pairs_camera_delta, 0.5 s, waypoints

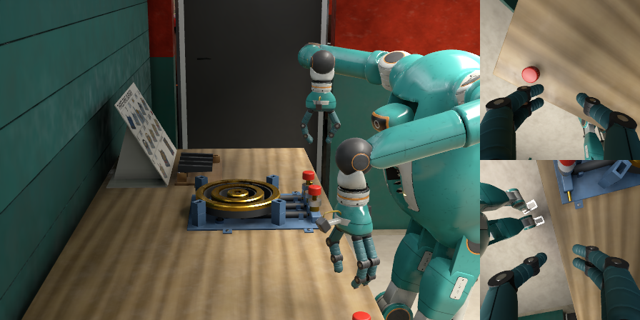R 245 -67 1923, -1 96 27, -99 -5 15, 39, tips 0 -29 145, 12 27 147, -12 27 147. L 213 219 1215, 1 96 28, -49 -25 84, 49, tips 0 34 145, 12 -33 147, -12 -33 146. Base. Camera 628, 0 -96 -28

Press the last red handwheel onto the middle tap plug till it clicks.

R: position x=+0 y=+0 z=+0 rotation rx=+0.1 ry=+0.0 rz=+0.0 grip=-1 thumb thumb_x=+0 thumb_y=+0 thumb_z=+1 index index_x=+0 index_y=+0 index_z=+0 middle middle_x=+0 middle_y=-1 middle_z=+0 | L: position x=+12 y=+36 z=-58 rotation rx=-0.6 ry=-11.2 rz=-3.3 grip=+1 thumb thumb_x=+0 thumb_y=+0 thumb_z=+0 index index_x=+0 index_y=-1 index_z=+0 middle middle_x=+0 middle_y=+0 middle_z=+0 | base forward=+0 left=+0 turn_left=+0.0
